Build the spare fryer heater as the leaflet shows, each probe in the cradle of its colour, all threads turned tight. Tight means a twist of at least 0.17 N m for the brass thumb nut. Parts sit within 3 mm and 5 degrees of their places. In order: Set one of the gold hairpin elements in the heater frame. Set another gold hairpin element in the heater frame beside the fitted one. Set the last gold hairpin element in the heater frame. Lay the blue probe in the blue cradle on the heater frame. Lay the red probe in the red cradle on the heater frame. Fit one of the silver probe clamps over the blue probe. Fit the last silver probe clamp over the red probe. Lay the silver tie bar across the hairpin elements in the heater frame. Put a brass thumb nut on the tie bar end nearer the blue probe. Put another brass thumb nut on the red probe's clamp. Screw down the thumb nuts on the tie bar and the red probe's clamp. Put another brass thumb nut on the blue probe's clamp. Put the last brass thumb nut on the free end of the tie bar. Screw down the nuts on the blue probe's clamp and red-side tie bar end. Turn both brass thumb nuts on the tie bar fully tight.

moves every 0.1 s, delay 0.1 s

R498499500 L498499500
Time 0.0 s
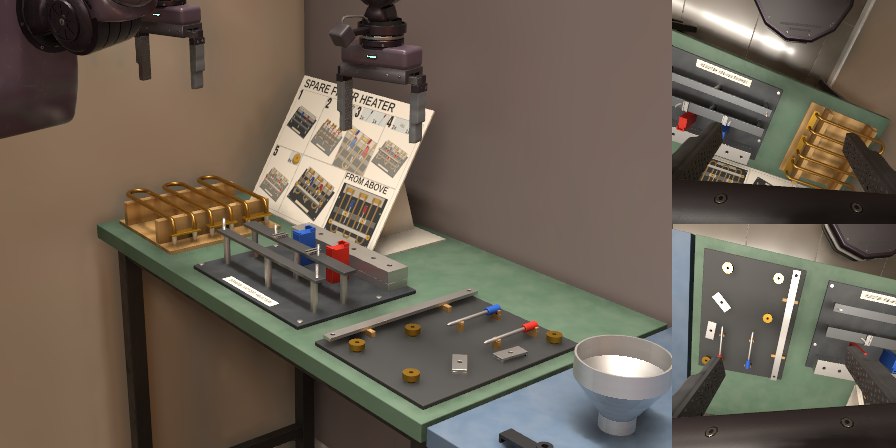C518 R515586619500600500420500560110e466497565 L430581686500600500419500559110e357474692

B501497497
B503491489
L500500499 B506482478
B509472467
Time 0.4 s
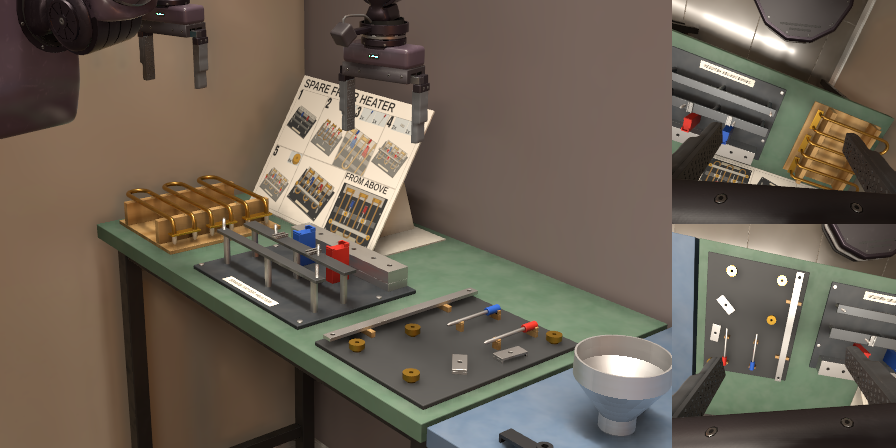C518 R517586615500600500421500561110e467497564 L433581684500600500421500561110e360474691

B512464458
B513458452
B514454447
B515451443
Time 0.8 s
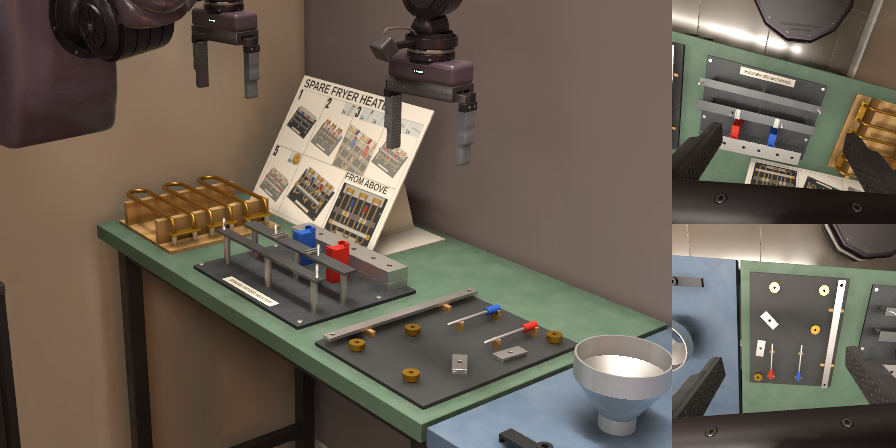C518 R532587588499600500430500571110e474497546 L459581667500600500430500571110e384475685

B515450441
B514451442
B513454446
B512459451
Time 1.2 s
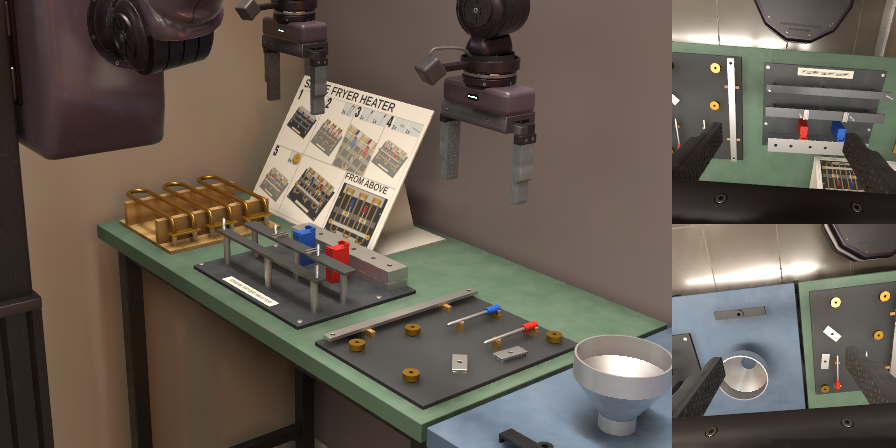C518 R544587549499600500444500583110e479497518 L487581640500600500444500583110e416474672

B511464458
B509472466
B507480476
R497498502 B504489487
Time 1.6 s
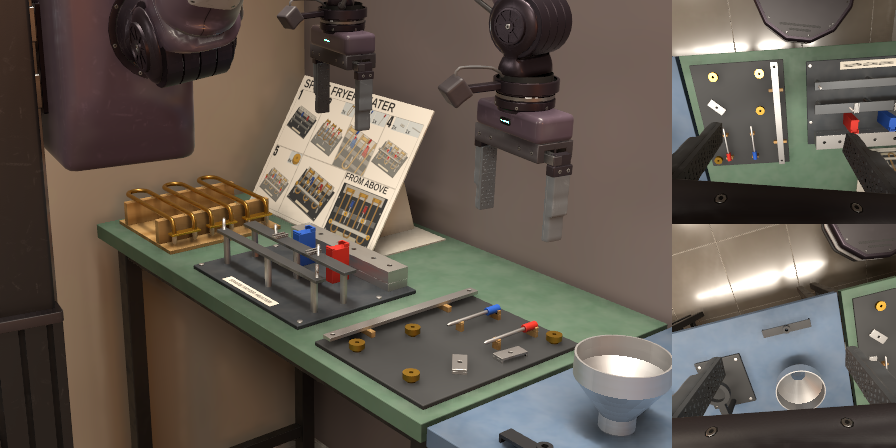C518 R548587521499600500455499589110e480497497 L502581619500600500454500589110e437474658

hold
hold
hold
hold
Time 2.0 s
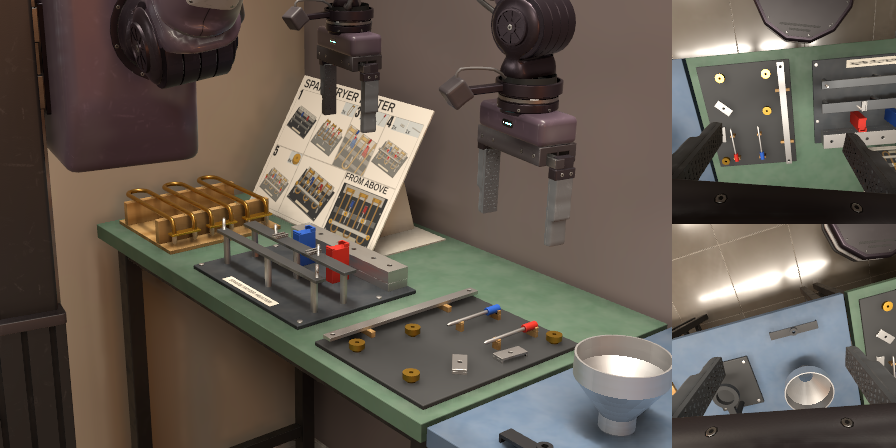C518 R548586519500600500456500590110e480497493 L503581618500600500455500589110e441474656

hold
hold
hold
hold
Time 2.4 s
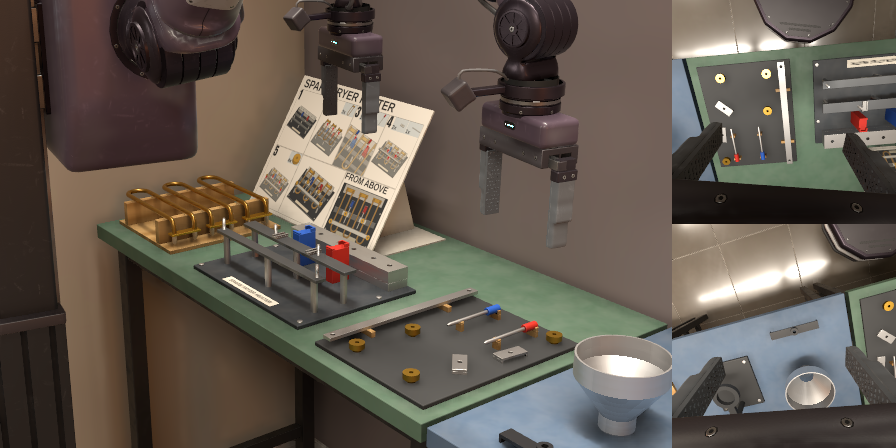C518 R549587518499600500456500590110e480497494 L504581617500600500455500589110e442475655

hold
hold
L495504510500496500460
L492510521500492500500
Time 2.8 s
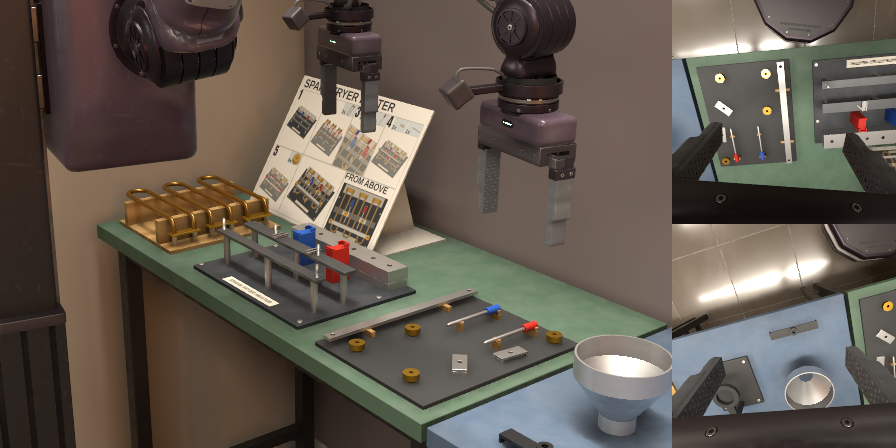C518 R548586519500600500456500590110e480497493 L503581618500600500455500589110e441474656

L488514532500488500500
L484517541500485500500e498505530
L483519544500483500500e499509539
L483519545500483500500e500514543
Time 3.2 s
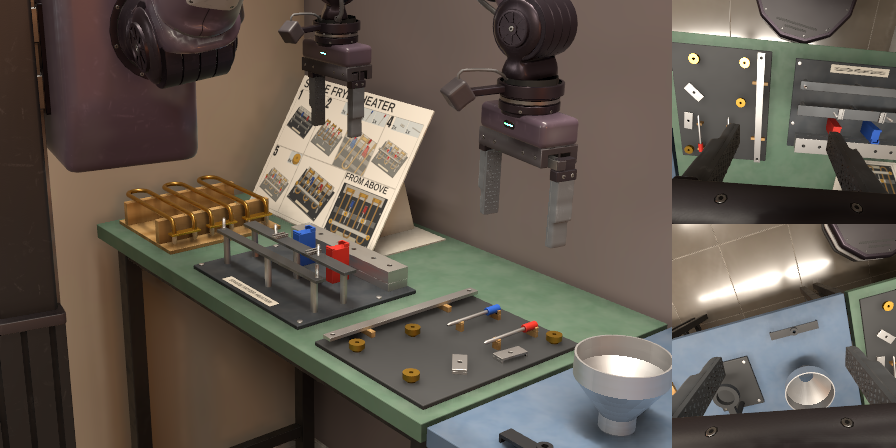C518 R548587519499600500456500590110e480497493 L498589633500600500438500578072e440475665

L483519544500483500500e497514539
L483520543500483500500e495518540
L484519543500484500500e494525547
L484519544501484500500e490531549
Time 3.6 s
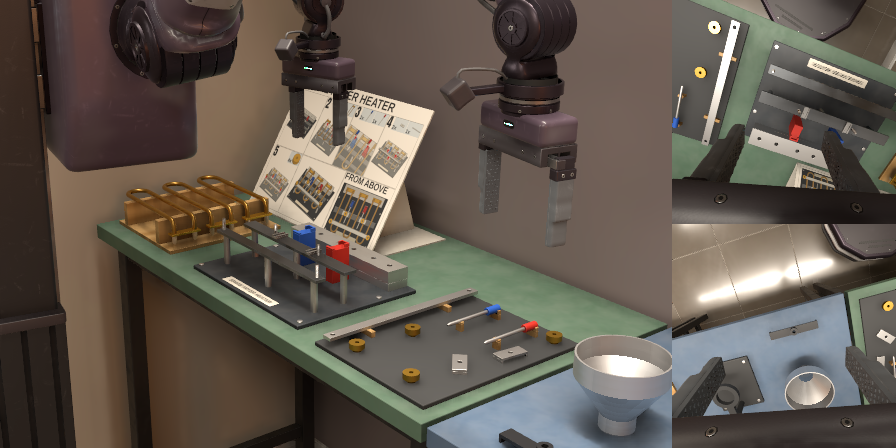C518 R548587519499600500456500590110e480497493 L492598653500600499419500559070e438482685

L483520545501483500500e486535547
L483519544501483500500e482538544
L483519544501483500500e478539539
L484519544500483500500e475541534
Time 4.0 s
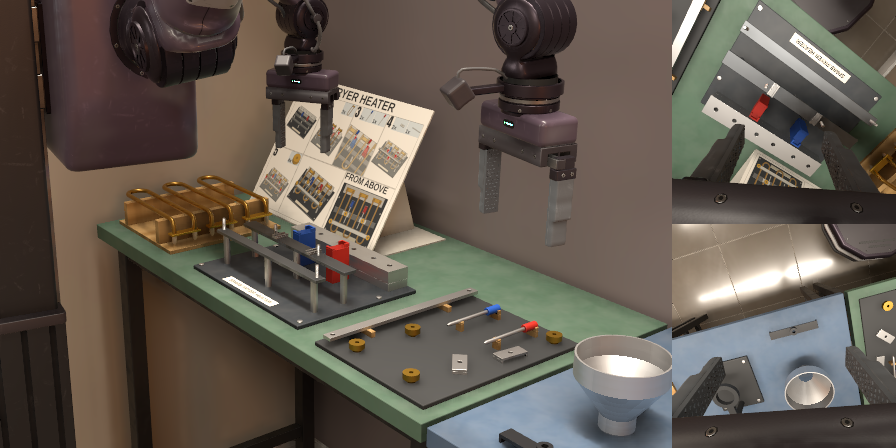C518 R548586519499600500456500590110e480497493 L485606673500600500407500536070e431498706

L484519543500484500500e472540529
L484519544501484500500e472532521
L484519544501483500500e472529516
L484519544501483500500
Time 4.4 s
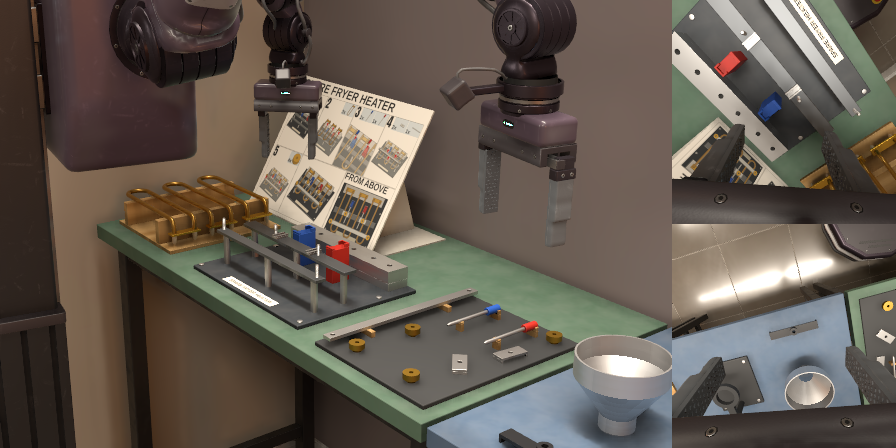C518 R548586519500600500456500590110e480497493 L479615692500600500401500511070e418514720

L484520544501483500500
L484520544500483500500e475522507
L484519544500484499500
L483519544501483500500e481519503
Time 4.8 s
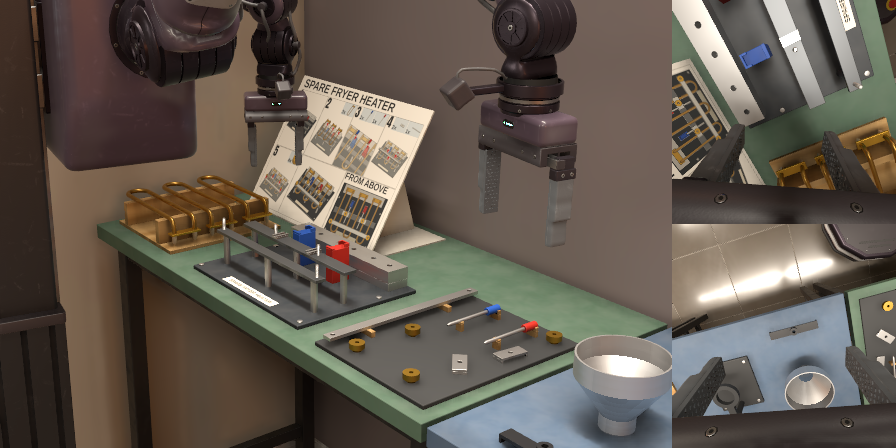C518 R548586519499600500456500590110e480497493 L472624712500600499401500484070e406525724

L484519543501483500500e486518502
L484519543500483500500
L485519544500483500500
L485519542501484500500
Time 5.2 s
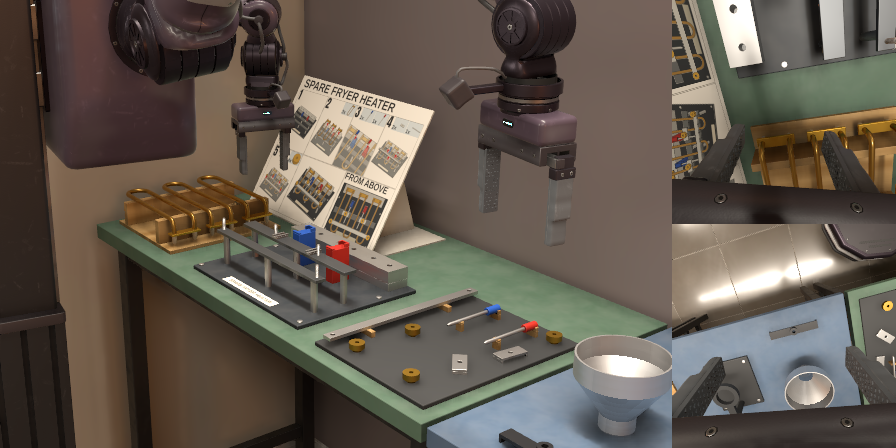C518 R548586519500600500456500590110e481496493 L465633732500600499409500459070e399533725

L486520536501486499500
L488521529501489499500
L493520517501494500500
L498517506500498500500
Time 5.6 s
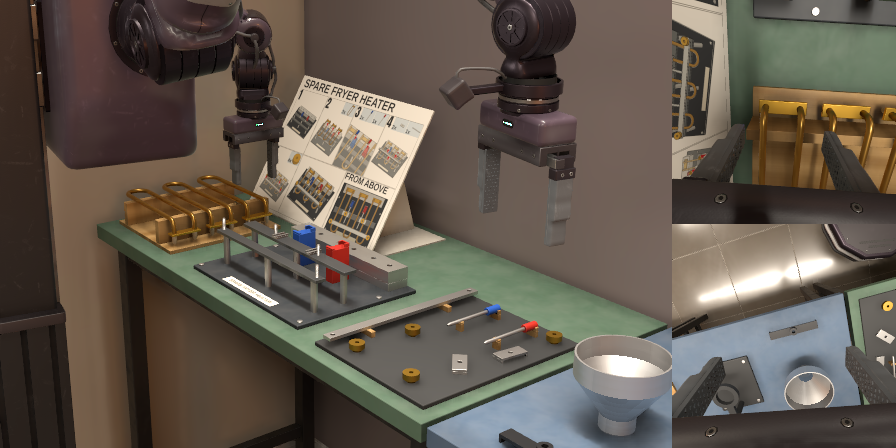C518 R548586519500600500456500590110e481496493 L460643747500600500418500442070e399536725

L500509500500499500500
L499502499
hold
hold
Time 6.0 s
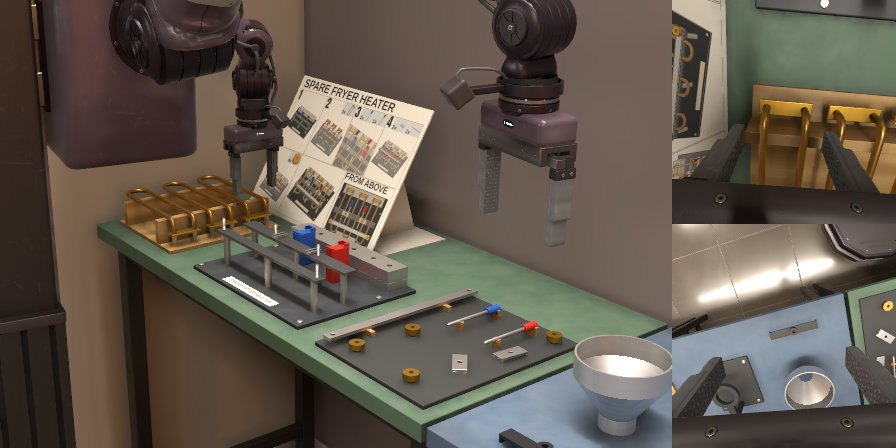C518 R548586519499600500456500590110e481496493 L460647748500600500419500441070e401538725

hold
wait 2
L499498499
L499498499
hold
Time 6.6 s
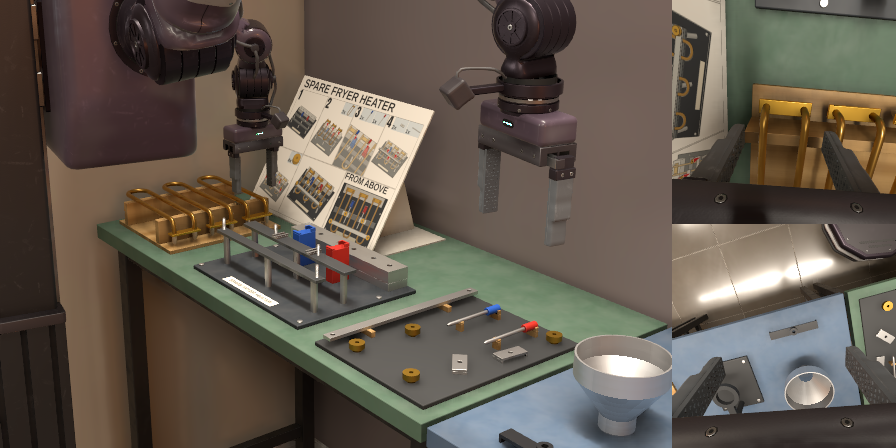C518 R548586519500600500456500590110e481496493 L460646748500600500419500441070e401537725

hold
L499508499
L499516498
L500518499
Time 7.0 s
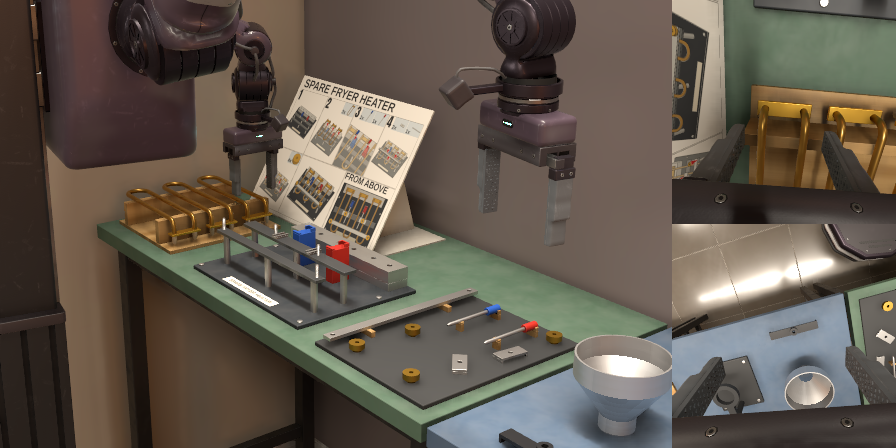C518 R548586519500600500456500590110e481496493 L460649748500600500419500441070e401538725

L500518499
L499516499
L499512499
L499506500
